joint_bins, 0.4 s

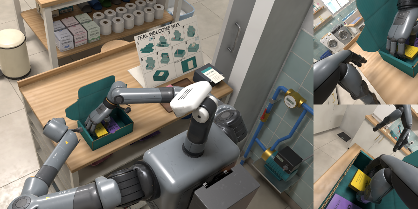R joints 58 33 -64 85 88 -54 -37, 566 46 48, 0 2 -100, 2 100 2, 46, tips 17 14 124, 26 76 125, 6 76 125, -15 77 121. L joints 31 77 -48 123 49 -47 47, 559 221 124, 1 -8 -100, -96 28 -3, 96, tips 17 13 122, 29 -106 124, 6 -107 125, -18 -107 121. Torso joints 744. Base. Camera -357 536 1357, 51 -45 -73, -57 -81 10

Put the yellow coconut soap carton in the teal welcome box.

123 122 126 118 126 133 120 82 128 128 128 128 128 128 128 128 128 128 128 128 128 128 128 128 128 128 128 255 128 128 128 128 128 128 128 128 128 128 128 128 128 128 128 128
